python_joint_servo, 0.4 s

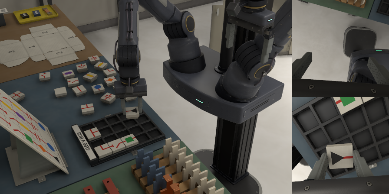R joints -17 47 14 95 -35 55 -8, 455 -12 78, 0 0 -100, 86 -50 0, 47. L joints -16 -14 -8 91 -23 105 3, 282 321 395, 0 0 -100, 0 -100 0, 110. Torso joints 586. Base. Camera 1010 849 850, -48 -66 -57, -80 60 -4
right.servo_j([-0.294, 0.813, 0.251, 1.651, -0.610, 0.967, -0.136])
right.gripper.move(0.047)
left.servo_j([-0.278, -0.251, -0.135, 1.586, -0.395, 1.838, 0.049])
left.gripper.move(0.110)
torso.move(0.586)
base.move(0.000, 0.000, 0.000)

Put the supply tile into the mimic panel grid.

right.servo_j([-0.425, 0.955, 0.328, 1.547, -0.652, 1.008, -0.268])
right.gripper.move(0.037)
